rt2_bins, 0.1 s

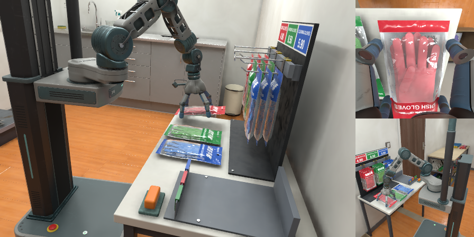R 520 191 55, 17 -2 -98, 76 64 12, 160, tips 0 -90 157, 90 0 157, 0 90 157, -90 0 157. Base. Camera 525 -979 489, -8 92 -38, 99 11 7

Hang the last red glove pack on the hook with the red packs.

0 132 128 137 127 115 128 22 128 128 128 128 128 128 128 128 128 128 128 128 128 128 128
